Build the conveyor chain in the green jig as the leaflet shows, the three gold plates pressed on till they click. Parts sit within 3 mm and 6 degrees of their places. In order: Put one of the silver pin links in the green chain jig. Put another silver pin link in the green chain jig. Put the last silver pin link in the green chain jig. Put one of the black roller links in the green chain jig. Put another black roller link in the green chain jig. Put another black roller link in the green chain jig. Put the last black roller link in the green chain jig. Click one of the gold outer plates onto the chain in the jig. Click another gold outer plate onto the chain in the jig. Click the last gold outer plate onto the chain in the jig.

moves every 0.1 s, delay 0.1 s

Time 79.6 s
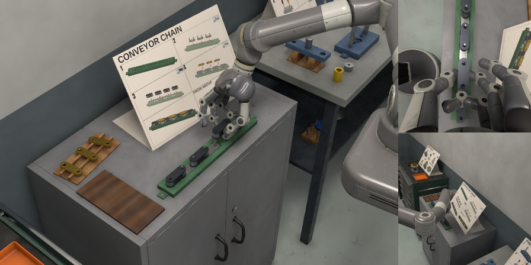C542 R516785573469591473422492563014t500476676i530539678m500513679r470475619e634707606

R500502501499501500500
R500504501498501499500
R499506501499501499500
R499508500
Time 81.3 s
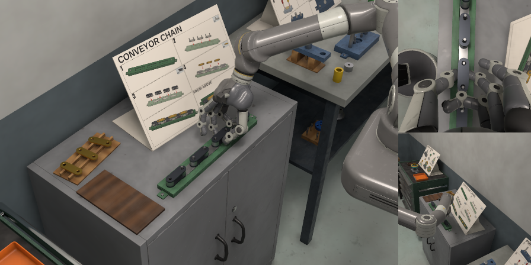C542 R516794573470591472423494564014t500476676i530539678m500513679r470475619e632712606

Rt500482499m500508499
Rt500482498m500508498
Rt500480498m500510499
Rt500498500m500512500
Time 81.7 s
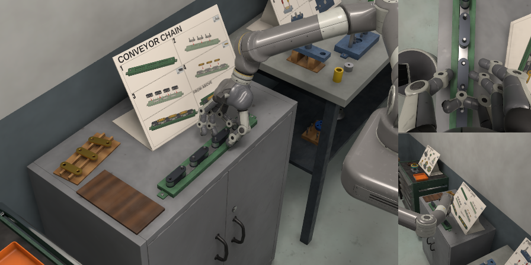C542 R516794573470591472423494564036t500461675i530539678m500520677r470475619e632712606

Rt500506501m500509501
Rt500512501m500505501
Rt500509501
hold
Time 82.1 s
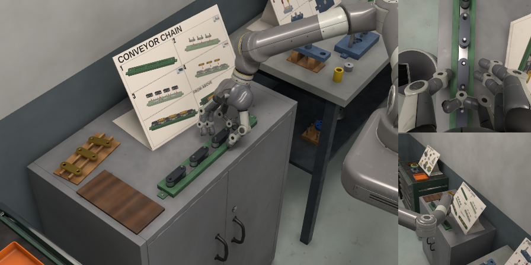C542 R516794573470591472423494564044t500463675i530539678m500530678r470475619e632712606

hold
R500488500t500492492i500568491m500508488r500537551
R499475499t500496486i500586479m500504482r500612559e500486499
R495466497500502499500t500498483m500503484r500648528e496478500
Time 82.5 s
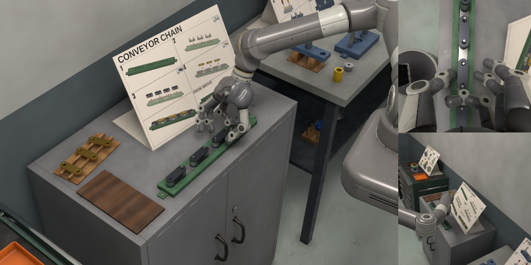C542 R515791573470591472423494564045t500464673i530570681m500532672r470484646e633710606

R487463492501506498500t500504488m500495492r500626494e486470499
R472471484502511498500t500504493m500498498
R463479477502515497500m500495500
R459481476503516496500m500497500
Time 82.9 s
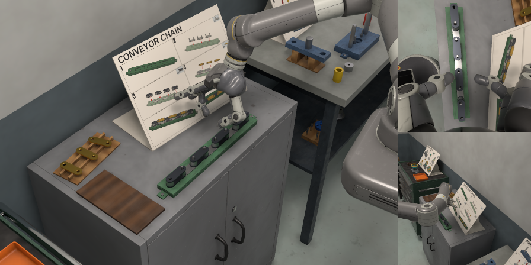C542 R507777568469593478432495573041t500466659i530624657m500530660r470622659e626698605

R459484475503516496500t500501500
R459485475502517496500t500495506m500496499e446470481
R458486476502517496500t500502502m500499500
R457489476502517496500t500503500
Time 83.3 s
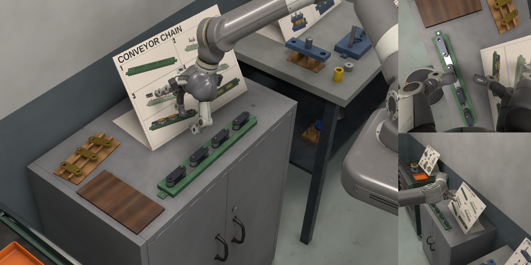C542 R489770557472595489453496588037t500467659i530625657m500527660r470624657e601681598

R456491475501517496500t500504498m500501500
R456494476501516496500
R459497479501515496500
R475498487501509498500
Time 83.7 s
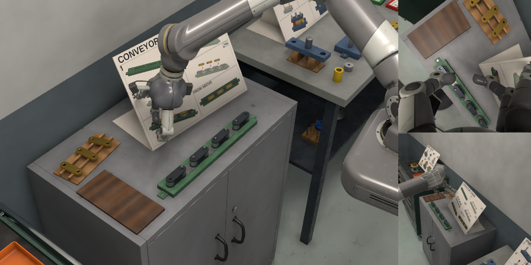C542 R469766547478597497477498597034t500470658i530625657m500527660r470624657e576673584

R492499496
hold
hold
R500500499500500500500
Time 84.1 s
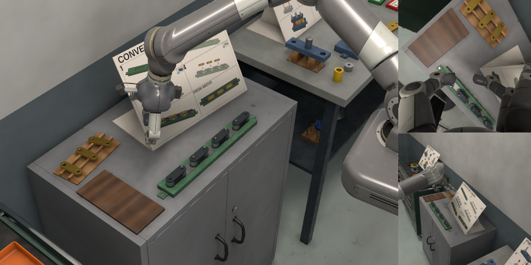C542 R465766545479598499483497598034t500470658i530625657m500527660r470624657e569673579

R500500499
R501500500
R502500500 B501500500
R503500499 B503500500
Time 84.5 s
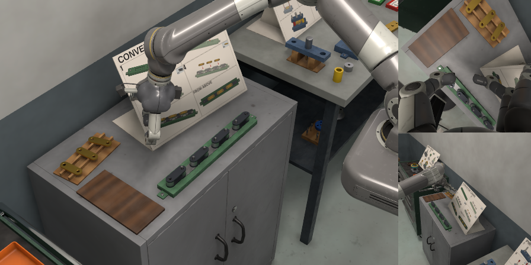C542 R465766545479598499483497598034t500470658i530625657m500527660r470624657e569673579

R504500498 B505500500
R505500497 B507500500
R507500496e504499502 B508500500
R508500495e504499503 B509500500
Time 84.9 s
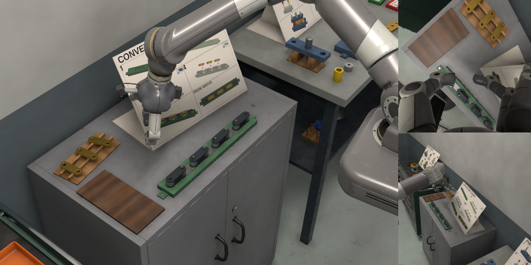C542 R465766545479598499483497598034t500470658i530625657m500527660r470624657e568672580

R509500495 B510500500
R510500494 B512500500
R511500493 B513500500
R512500493 B514500501
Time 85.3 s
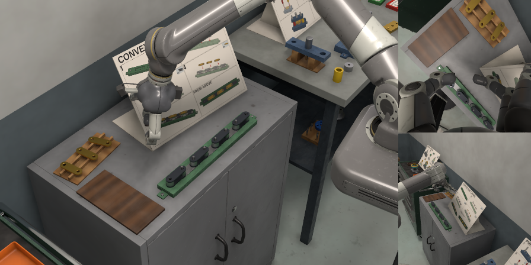C542 R465766545479598499483497598034t500470658i530625657m500527660r470624657e566670583

R513500492 B514500501
R512499492 B515500500
R513499492 B516500500
R514500492 B516500500
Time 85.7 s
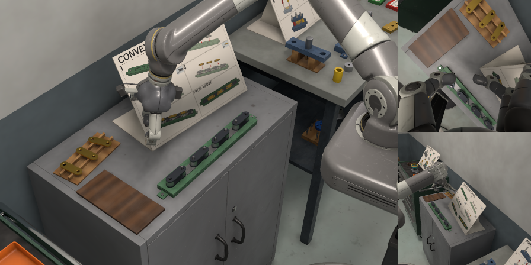C542 R465766544478598499483497598034t500470658i530625657m500527660r470624657e564667586

R514501492 B516500500
R513500492 B516500500
R513500492 B516500500
R513500492e506496501 B515500500
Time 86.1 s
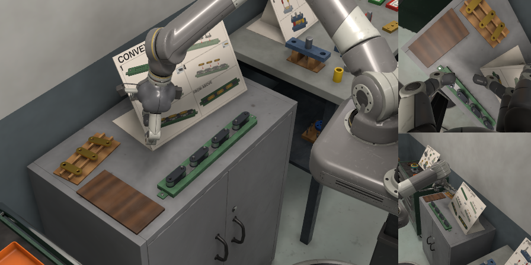C542 R465766544479598499483497598034t500470658i530625657m500527660r470624657e560663590

R513500492e506497501 B515500500
R513500493 B514500501
R511500493 B513500501
R510500493 B512500500
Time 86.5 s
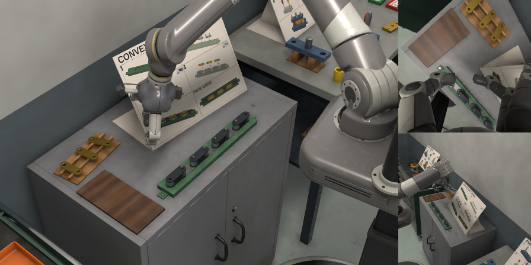C542 R465766544479598499482497598034t500470658i530625657m500527660r470624657e557661593

R510499494 B511500500
R509499496 B510500500
R507500496 B509500500
R506500496 B507500500
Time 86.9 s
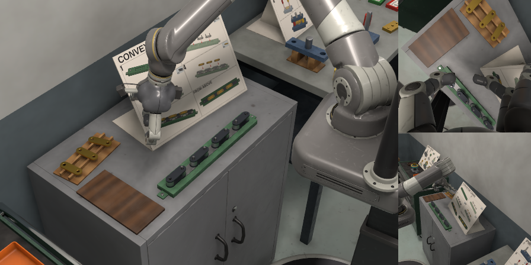C542 R465766544479598499482497598034t500470658i530625657m500527660r470624657e555659595

R505500497 B505500500
R504500498 B504500500
R502500499
B501500500
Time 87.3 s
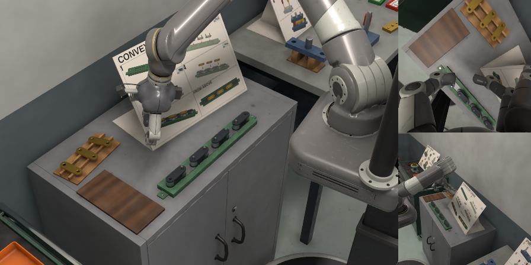C542 R465766544479598499482497598034t500470658i530625657m500527660r470624657e553658596

hold
hold
R497500499500501500500
R480503493500507498500
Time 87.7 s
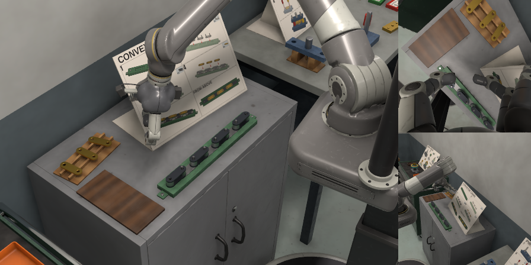C542 R464766544479598499483497598034t500470658i530625657m500527660r470624657e553658596

R462507487500514496500
R453514485500517495500
R454519490500517495500
R458523499499517496500
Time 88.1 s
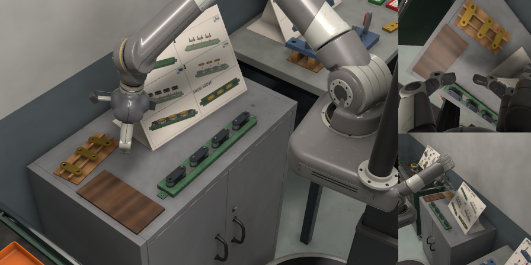C542 R448771539486599502503498600034t500470658i530625657m500527660r470624657e538661587

R460527507499517496500e464533484
R463529516499517496500e470537489
R466529523498517497500e475535490
R469526529498517497500e479535491
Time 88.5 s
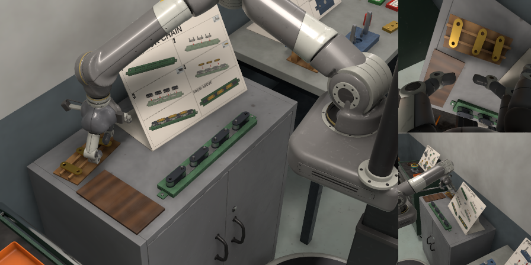C542 R429785545495600502533499594034t500470658i530625657m500527660r470624657e518680578

R471522532498516497500
R477517527498512498500
R485511519499508499500
R493504510500505500500
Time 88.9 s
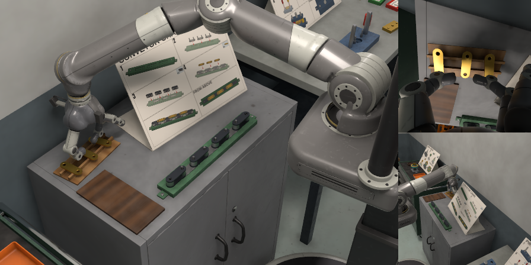C542 R420792555500600500549500587034t500470658i530625657m500527660r470624657e512691575

R498501503
hold
hold
hold
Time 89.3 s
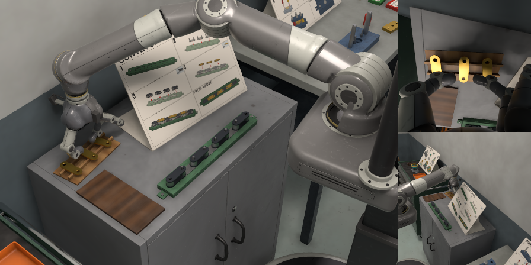C542 R418793557500600500552500586034t500470658i530625657m500527660r470624657e511693574

hold
R500507500
R500513500
R500514499
R500511499
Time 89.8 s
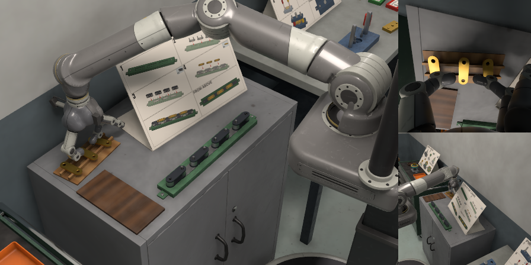C542 R419796557500600500552500586034t500470658i530625657m500527660r470624657e511695574

R501509500
R500506500
R500503500
hold
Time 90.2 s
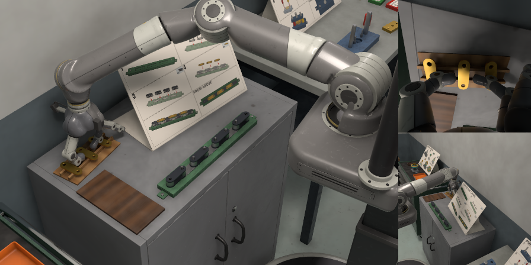C542 R418800557500600500552500586034t500470658i530625657m500527660r470624657e510697573

hold
hold
Rt500508500m500492500
Rt500511500m500488500
Rt500511500
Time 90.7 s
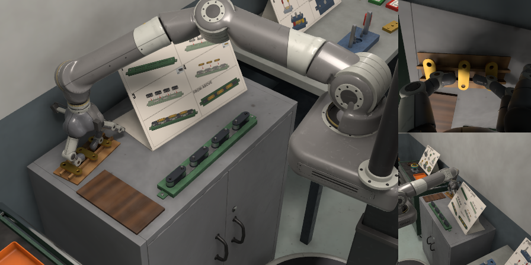C542 R419800557500600500552500586032t500471658i530625657m500526660r470624657e510697574

Rt500508500m500495500
Rt500498499m500497498
Rt500498497i500498502m500494496r500497503
Ri500497503r500494505
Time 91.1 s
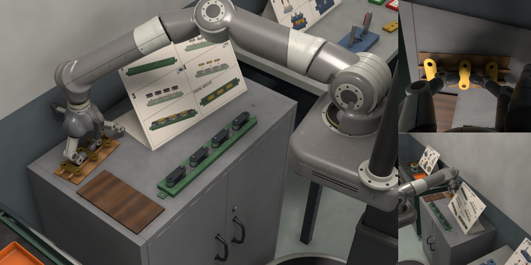C542 R418800557500600500552500586018t500478659i530625657m500519661r470624657e510697573

Rt500502498i500496503m500494498
Ri500497503m500496500
Ri500498502r500497502
Ri500496503r500497502
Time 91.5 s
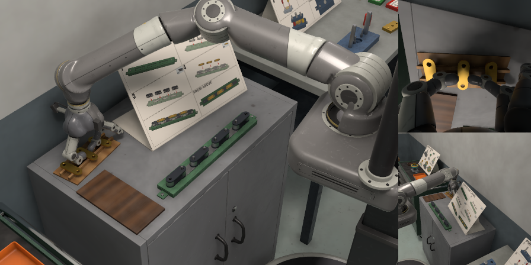C542 R419800557500600500552500586017t500476657i530621661m500516659r470618662e510697574

R500499500i500498502
R500496500i500499500
R500491500t500504499m500495498
R500487500i500503497m500494498r500499501
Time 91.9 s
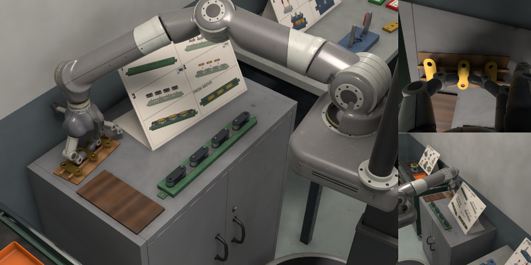C542 R418799557500600500552500586017t500476657i530616665m500516660r470616664e510696574

R500484500t500505499i500503497m500493497r500498502
R500482500t500505498i500503497m500492496r500497503
R500484500t500506498m500491496r500496503
Rt500507497i500504497m500490495
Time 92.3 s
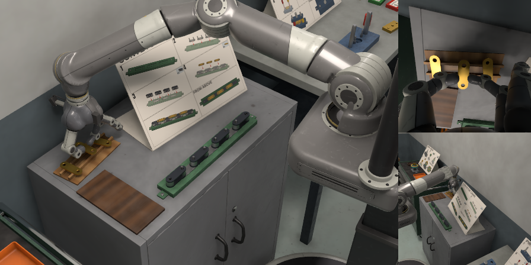C542 R418792557500600500552500586016t500477658i530613667m500516660r470615665e511693574

hold
Rt500508496i500503498m500488494r500498501
Ri500501499r500496502
R504495498500498500500t500509496m500487493r500495503
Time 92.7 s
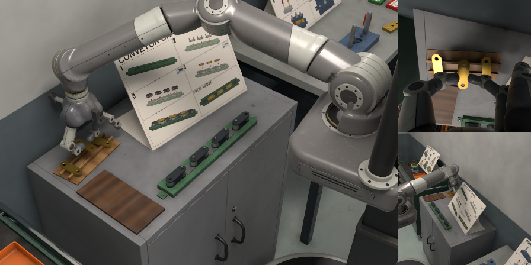C542 R418790557500600500552500586016t500477658i530614666m500516661r470611668e511692574

R510487494500493500500t500509495i500498501m500486492r500494503
R521482488500488500500t500510495i500496503m500485492r500494504
R533483481500485500500i500493504r500493504
R541488477500483500500t500511495i500493505m500484491r500494503
